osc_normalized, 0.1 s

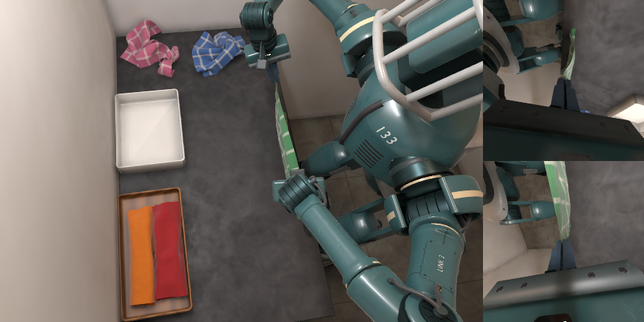R 270 -247 214, -30 18 -94, 95 3 -30, 2. L 270 80 212, -28 -38 -88, 96 -15 -24, 2. Camera 511 372 1063, -12 -40 -91, -99 15 6

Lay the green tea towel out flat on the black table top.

[0.038, 0.002, -0.036, -0.006, 0.003, 0.001, 1.00, 0.038, 0.002, -0.037, -0.006, 0.011, 0.019, 0.95]
